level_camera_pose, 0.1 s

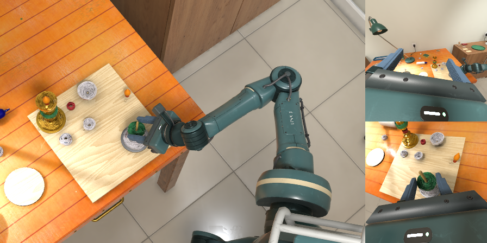R 60 1589 564, -67 68 30, 41 1 91, 48. L 0 1194 132, -51 7 86, 83 29 47, 110. Base. Camera 1687, 11 93 35, 99 -12 0
R515897391433568530541501591048 L500798283449507586583529547110 B500500500

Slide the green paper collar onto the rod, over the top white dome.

R515897391433568530542500591043
